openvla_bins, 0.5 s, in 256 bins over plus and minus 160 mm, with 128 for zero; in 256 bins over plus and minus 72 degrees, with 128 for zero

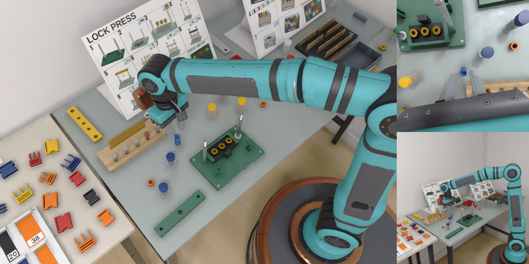R -69 -4 1037, 15 64 75, -67 63 -40, 31. Camera 949, 0 -54 -84

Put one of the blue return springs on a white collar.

128 135 140 128 128 128 71
